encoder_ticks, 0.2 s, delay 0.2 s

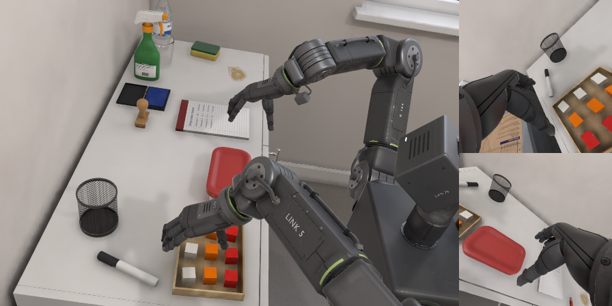R joints 13 131 25 122 116 -70 52, 382 -260 947, 2 0 -100, 99 -13 2, 80, tips 12 -7 104, 17 85 105, 4 86 105, -11 86 102, -23 85 87. L joints 151 28 -119 110 106 -68 73, 462 65 904, 0 0 -100, -100 0 0, 81, tips 13 10 103, 18 -89 104, 3 -90 105, -11 -90 102, -24 -88 86. Torso joints 399. Camera 456 558 1531, -4 -77 -64, -99 -7 14
2197,3543,2337,3442,3370,1254,2639,80,12,-7,104,17,85,105,4,86,105,-11,86,102,-23,85,87,3771,2365,694,3297,3253,1277,2881,81,13,10,103,18,-89,104,3,-90,105,-11,-90,102,-24,-88,86,399

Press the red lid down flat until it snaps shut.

2138,3555,2338,3499,3321,1340,2689,70,12,-2,104,17,81,106,4,81,105,-11,80,102,-23,81,89,3771,2365,694,3297,3252,1278,2881,81,13,10,103,18,-89,104,3,-90,105,-11,-90,102,-24,-88,86,399
